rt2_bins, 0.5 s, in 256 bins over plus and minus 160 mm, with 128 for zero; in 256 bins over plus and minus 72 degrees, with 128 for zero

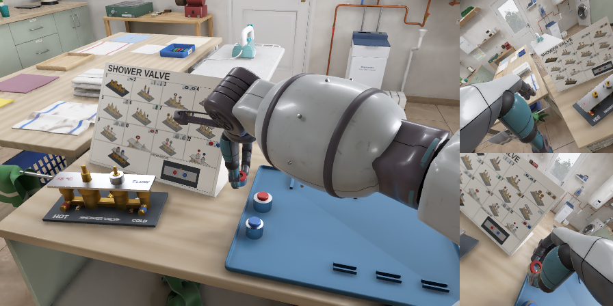R 784 -216 115, 0 0 -100, 100 1 0, 27, tips 21 34 153, 34 80 155, 9 82 154. L 674 349 314, 0 0 -100, -100 0 0, 119, tips 21 14 152, 30 -130 154, 6 -130 154. Camera 165 -341 547, 84 19 -51, 22 -98 -1

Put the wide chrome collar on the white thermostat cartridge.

0 115 218 144 128 128 131 229 128 128 128 128 128 128 128 128 128 128 128 128 128 128 128 0 128 128 128 128 128 128 128 128 128
